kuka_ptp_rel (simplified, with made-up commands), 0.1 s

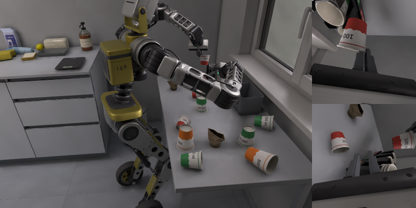R joints 58 44 -68 95 -65 56 -132, 448 -42 878, -5 84 -55, 31 53 79, 20. L joints 111 23 -112 106 -108 92 -51, 495 140 951, 47 40 -79, -72 69 -8, 5. Torso joints 353. Base. Camera -296 -1024 1431, 33 79 -51, 92 -40 -4

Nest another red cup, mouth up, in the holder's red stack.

R: PTP_REL {A1 -2.27, A2 -0.24, A3 0.46, A4 -1.22, A5 0.75, A6 0.15, A7 -5.55}
L: PTP_REL {A1 -0.14, A2 -3.12, A3 -3.57, A4 -4.15, A5 -3.68, A6 -0.42, A7 -0.85}
L: GRIP(0.0)
